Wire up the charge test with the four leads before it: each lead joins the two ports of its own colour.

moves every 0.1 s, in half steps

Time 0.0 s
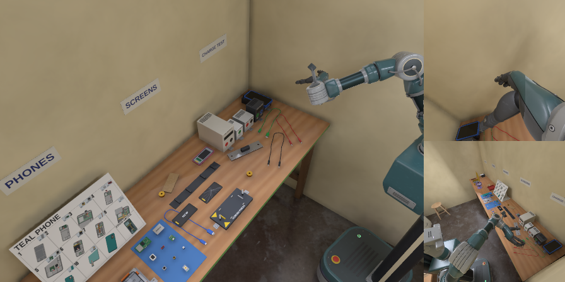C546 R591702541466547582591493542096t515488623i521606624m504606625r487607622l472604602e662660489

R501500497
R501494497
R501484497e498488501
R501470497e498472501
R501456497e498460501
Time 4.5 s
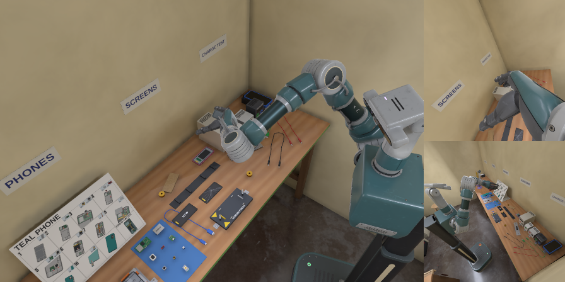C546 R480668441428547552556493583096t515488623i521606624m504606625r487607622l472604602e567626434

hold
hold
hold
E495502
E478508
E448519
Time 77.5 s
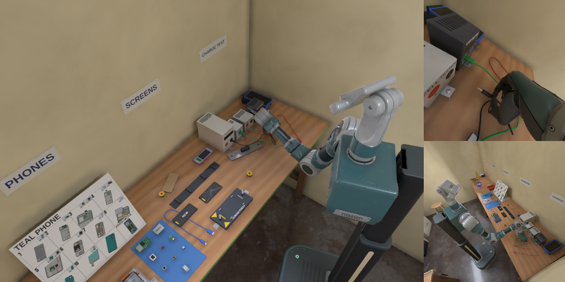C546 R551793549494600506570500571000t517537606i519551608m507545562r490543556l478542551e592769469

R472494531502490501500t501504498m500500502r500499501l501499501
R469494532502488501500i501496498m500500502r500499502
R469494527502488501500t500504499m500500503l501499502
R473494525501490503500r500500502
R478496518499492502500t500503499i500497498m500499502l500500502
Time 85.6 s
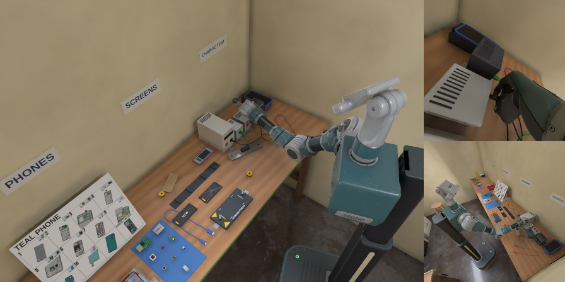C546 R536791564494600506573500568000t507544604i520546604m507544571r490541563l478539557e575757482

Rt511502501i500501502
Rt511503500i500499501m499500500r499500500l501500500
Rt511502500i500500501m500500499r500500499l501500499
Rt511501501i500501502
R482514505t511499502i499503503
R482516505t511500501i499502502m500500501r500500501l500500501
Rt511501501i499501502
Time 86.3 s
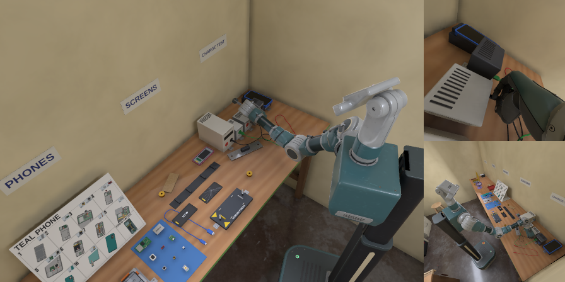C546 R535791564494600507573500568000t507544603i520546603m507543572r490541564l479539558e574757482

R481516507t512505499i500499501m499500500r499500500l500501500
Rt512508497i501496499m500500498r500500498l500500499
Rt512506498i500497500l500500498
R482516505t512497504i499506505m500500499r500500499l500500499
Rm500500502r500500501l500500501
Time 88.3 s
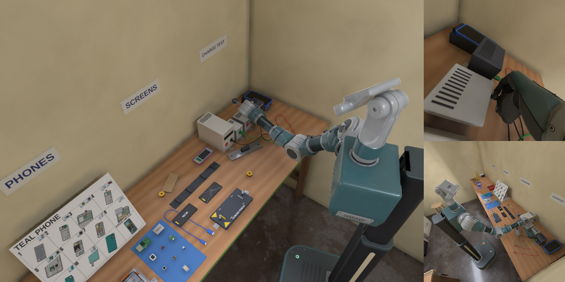C546 R535791564494600507573499568000t505545602i521546603m507543571r490540564l479540558e574756482

Rt513503500i500500502r500500499
Rt513504500
hold
R481524507i500499502m500500499r500501499l501500499
R480526508
Rt513502501i499501503
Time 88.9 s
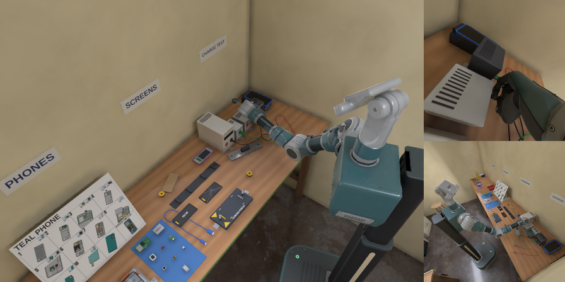C546 R535792564494600507573499568000t505545602i521544602m507543570r490541562l479540556e574756482

R480526508t513500503i499504505m500500501
R480526508t513497504i498506506m500500502r500499502l500500502
Rm500500503r500499503
Rm500500503l500500503
Rt514501502i499503504l500500501
Rt514504501i499501503m500501500r500500499
Rl500500498
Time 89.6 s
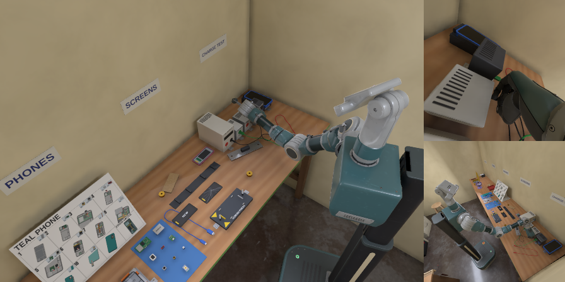C546 R535791564494600507573499568000t504545602i521545602m507543571r490540564l479540558e573756483

Rt514503501m500501499r500501498
R481526507t514499504i499504505
R484524506m500500501
R496518500r500500501l500500501
R507512494t511499503i499505505
R513508491t509496503i498508505m499500502
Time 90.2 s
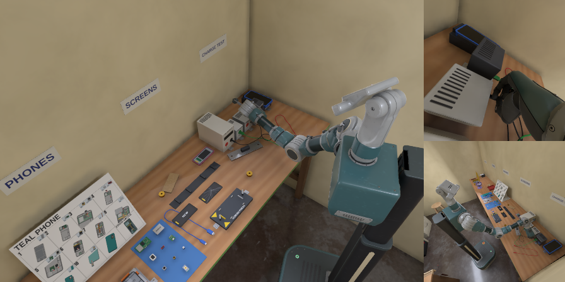C546 R536791564494600507573500569000t507544604i520546604m507544572r491541564l478540558e575757482

R516504490t507491503i498514505r499500502l500500501
R511504490t508487503i497517504m500500502l500500501
R506504492t506487504i498515503
R502504492503498504500t507488504i499507500m500500501r500499501l501500501
R502504492506496507500t507489503i500502500
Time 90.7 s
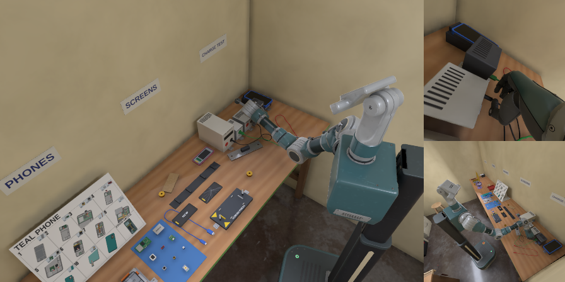C546 R538791563492599507572500569006t515533605i518564608m506544574r490540566l479539559e578760480

R502508492512494512500t507490503
R503508493516492517500
R510506489519492520500t500501500
R512504488521492521500t497504499
R511504490521492521500t497505499e551526471
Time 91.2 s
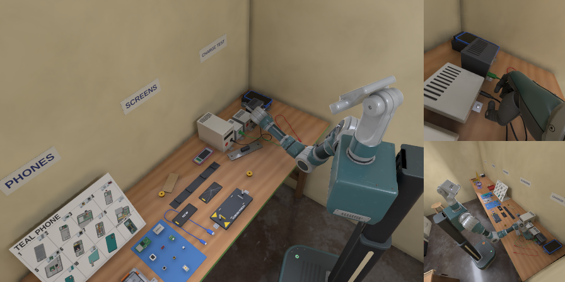C546 R539793562476595521567500574011t519528607i518564608m506544574r490540566l479539559e587767472

R509506491517492519500t498503499
R505504494515494516500
R503502495510496511500
R502500496
hold
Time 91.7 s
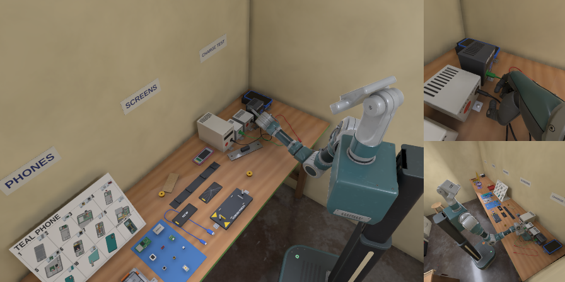C546 R539794561466590528564500577009t518530606i518564608m506544574r490540566l479539559e595771467

hold
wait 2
R496496500
R490494502
R488494503
R490496502
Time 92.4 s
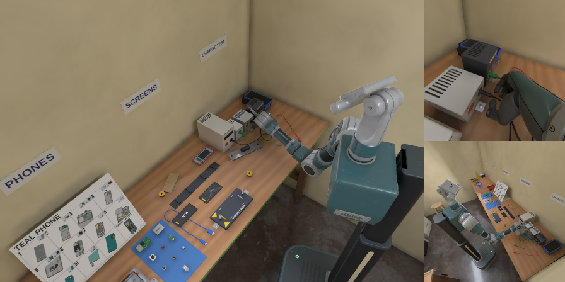C546 R537793562466590528564500577009t518530606i518564608m506544574r490540566l479539559e593770468

R496496500
hold
hold
Rt500501500i500497500
Rt500503500i500495500
Rt500503500i500495500
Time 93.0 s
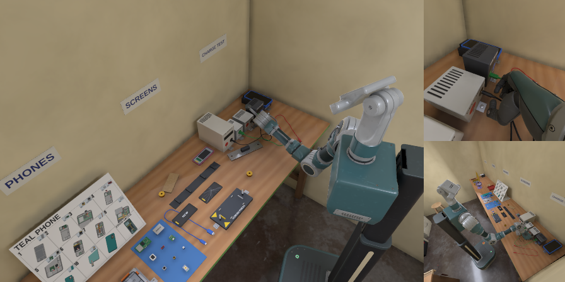C546 R537793562466590528564500577006t518531606i518562608m506544574r490540566l479539559e593770468

Rt500503500i501495500
Rt500503500i501495500
Ri501495500
Rt500503500i501495500
Rt500503500i500495499
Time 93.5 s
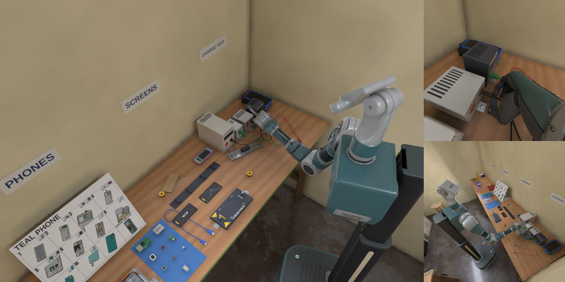C546 R537793562466590528564500577000t518535606i519555608m506544574r490540566l479539559e593770468

Rt500501500i500499500
Rt501504497i501494496m500500499r500500499l500500499
Rt501510494i502489493m500500497r500500497l500500497
Rt502515491i503485490
Rm500500497r500500497
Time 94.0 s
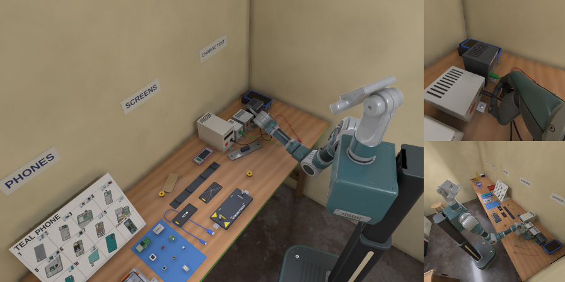C546 R537793562466590528564500577000t518537606i519552608m506544571r490540564l479540557e593770468

Rm500500497r500500497l501501498
Ri503486491m500500497l501501498
Rm500500497r500500497l501501498
Rt501515492m500500497r500500497l500500498
Rt502518489i504483488m500500497l500500498
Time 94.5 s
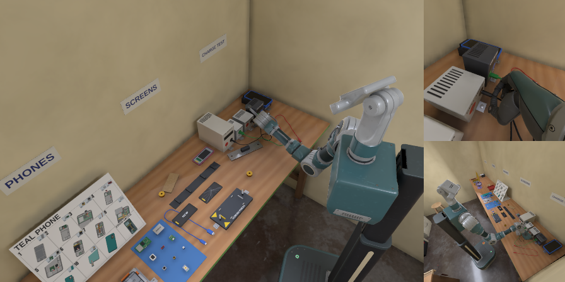C546 R537793562466590528564500577000t518537606i519552608m506544567r490540559l479541554e593770468

R500496500t503521486i505480485m500500497r500501497l500500498
R496494503t503522486i505480484m500500497l500501498
R493494506t503522485i505480484m500501498
R488494506502498501500i505480484r500501499l500501499
R486494507
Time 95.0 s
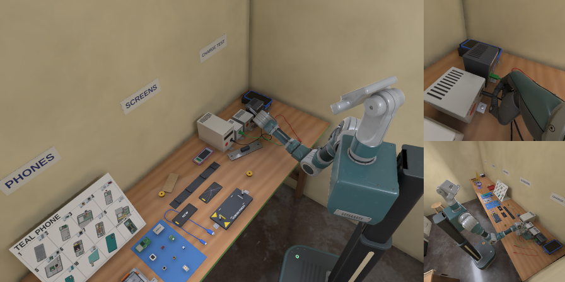C546 R537793563466590528564500577000t517538605i519552608m506545563r490541557l478542551e592769469

R482492509
R480492510m500500499r500502499
R478492509
R478492509
hold
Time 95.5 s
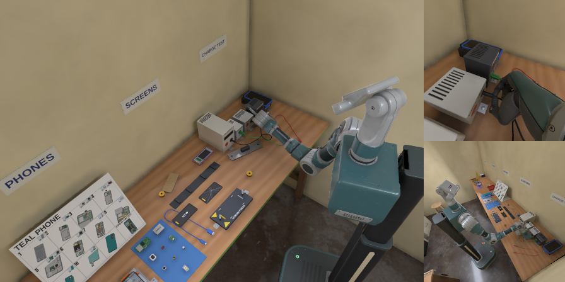C546 R536793563466590528564500577000t516538605i519552608m506545562r490543556l478542551e591769470

hold
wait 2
R492494503t504519488i504482486m500500501r499500501
R501494498t503510494i502492493m500500502r500498503l501499503
R502496496t502498500i500505499m500499507r500499505l501498507
R503492495t502494502i499510500m500499510r500498505l500498505
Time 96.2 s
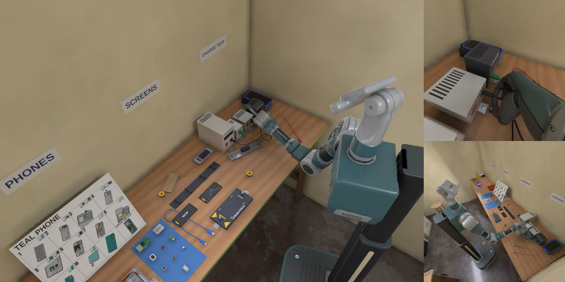C546 R536793563465589528564500577000t517538605i519554607m506544565r490541559l479541554e592769469

R511472490500496500500t501493502i499509500r500499504
R523452484498488499500i498507501m500500505r500500502l500500502
R532440484499472497500t500498500i500502501r500500502
R533440487499456497500t500497499i500502500r500500502e569498522
R532442489502448501500t500496500i500503500r500500502l500500501e582494528
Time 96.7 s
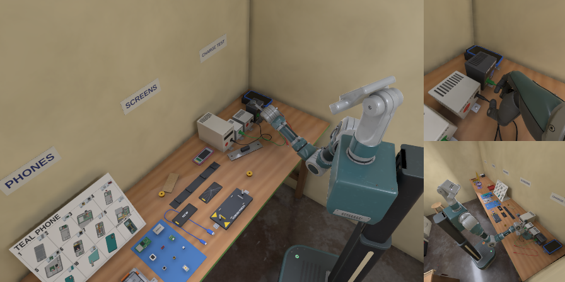C546 R541782560462590521549500587007t518531606i518563608m506543574r490541564l478540558e601770470

R531442490503444504500r500500502
R534444489502444505500
R536444490501444507500l501499501
R538450489500444509500
R540452490499444511500
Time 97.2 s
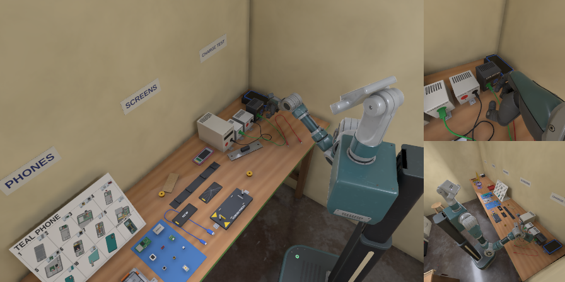C546 R550769557452588500501500600012t518528607i518566608m506543574r490541566l479539560e622766477

R545456490500444509500
R550460488499444506500
R553470487499444502500
R555478486500442500500
R555490486504442497500
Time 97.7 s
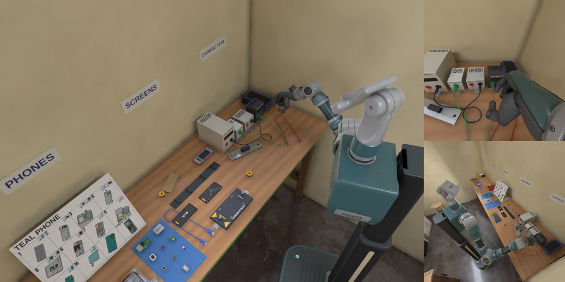C546 R563760554455586476453500588012t518528607i518566608m506543574r490541566l479539560e637757483

R553500485505444494500
R552512485509446491500
R547522485512446488500
R542530487515446487500
R537536487517448488500
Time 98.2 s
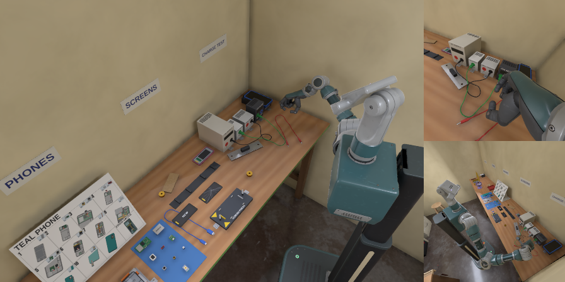C546 R576764550477591467417500556012t518528607i518566608m506543574r490541566l479539560e644750487

R533542487520448490500
R529544485522448491500
R527546486521448492500
R524550487520448494500
R521552488521448497500
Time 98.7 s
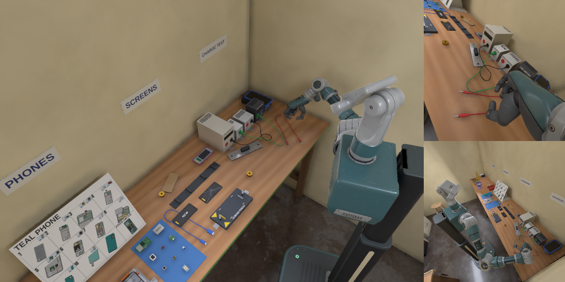C546 R585776548497597478401500513012t518528607i518566608m506543574r490541566l479539560e647747488

R519554489518448500500
R517556488515452501500
R514556489511458501500
R511548490506474501500
R508538493
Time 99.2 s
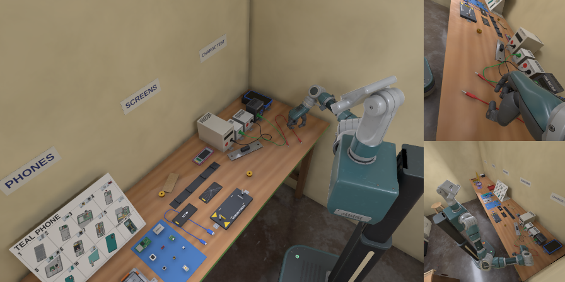C546 R589790546503599489403500475012t518528607i518566608m506543574r490541566l479539560e647747489

R503528493500498500500
R503518495
R499508497
hold
hold
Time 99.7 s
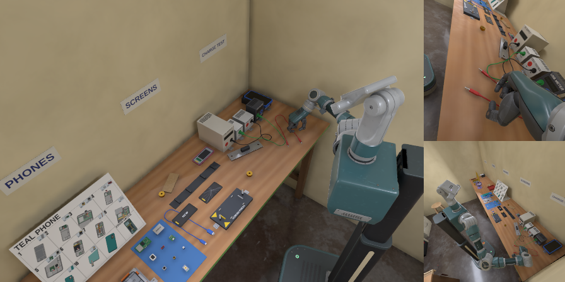C546 R590794545503599489403500474012t518528607i518566608m506543574r490541566l479539560e647748488

R501498498
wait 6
R498500499
hold
hold
R499498497
R500498496
R505504485502498501500
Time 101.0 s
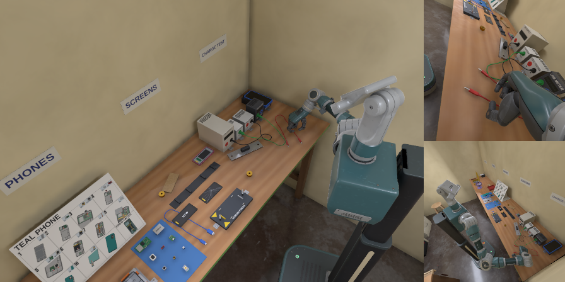C546 R589794545503599489403500474012t518528607i518566608m506543574r490541566l479539560e646748488

R508510475
R510520469
R509528471503500499500
R507534477
R503532484
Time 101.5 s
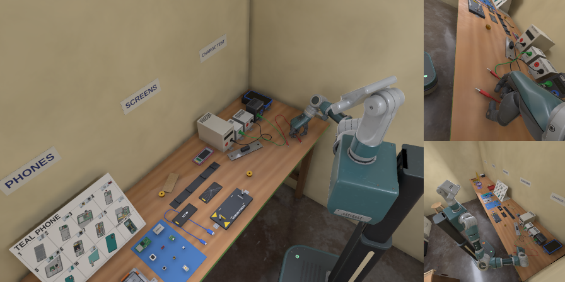C546 R592800539503600491404500474012t518528607i518566608m506543574r490541566l479539560e649751481

R502520492500498500500
hold
hold
Rt500503500i500497500
Rt500505500i500495500
hold
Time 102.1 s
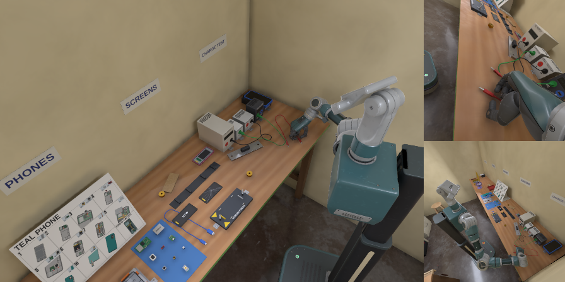C546 R592802539503600491404500473009t518530606i518564608m506543574r490541566l479539560e649752481

R499502497i501495500
Ri501495500
Rt500502500
Rt500502500i500496500
Rt500503500i500496500
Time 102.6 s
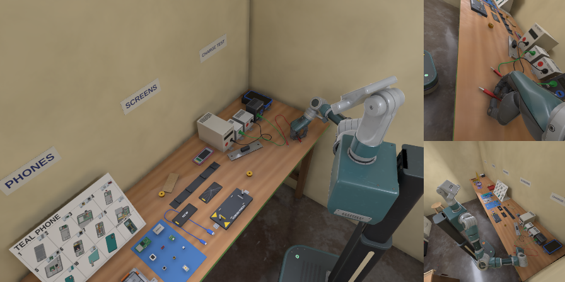C546 R592803539503600491404500473001t518534606i519557607m506543574r490541566l479539560e649752481

Rt500503501i500496501
Rt500503500i501496500
Rt500503500i501496500
Rt500501499i500499499
Rt501505497i501495497m500500498r500500498l500500498
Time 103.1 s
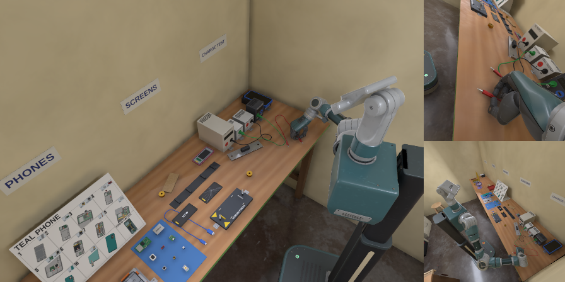C546 R592802539503600491404500473000t518537606i519553608m506543574r490541566l479539560e649752481

Rt501509495i502491495m500500497r500500497
Rt501510495i502490495m500500497l501500497
Rm500500497r500500497l501501497
Rm500500497r500500497
Rt502506497i501494497m500500497l500500498
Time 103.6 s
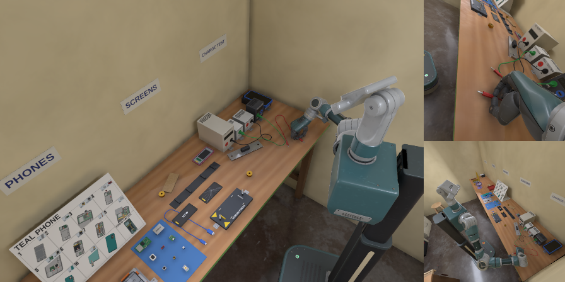C546 R592803539503600491404500473000t516538605i519552607m507544569r490541561l479540556e649752481

Rt502503499i501497499m500500497r500500497l500500498
Rr499501498l500501499
R501492498
R499480497m500500501r500501501l500500501
R497458496502504501500i500496498m500500502
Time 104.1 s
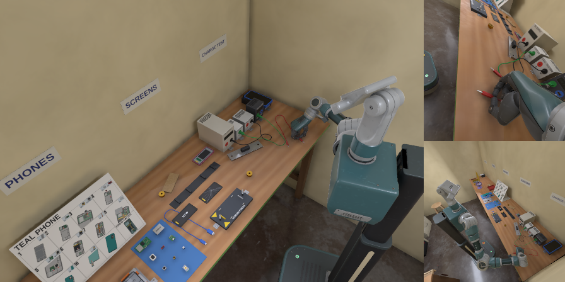C546 R592801539503599490404500473000t517537606i520552608m507544567r490541559l479540554e650751481

R495444496502512501500t501505498m500501500l501500500
R494446495500528500500m500501498r500501498l500501498
R492456494498542499500m500500497
R492464494496552500500m500500497r499501497l500501498
R492468494495556502500l500501498
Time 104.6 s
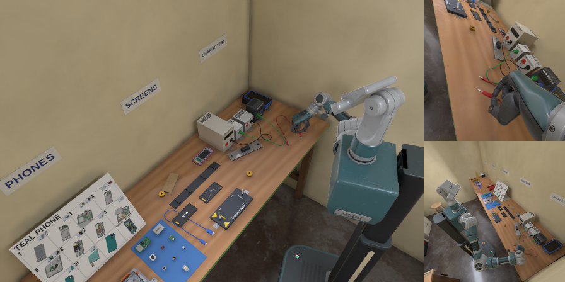C546 R590789538500599489400500500000t517537606i519552608m507544565r490542558l478541553e653752475

R490472493493556501500
R488472492490554502500
R486474493489554504500t501506498i501495497m500501499r500500499
R485476490491554505500t501505498
R481478489491554505500
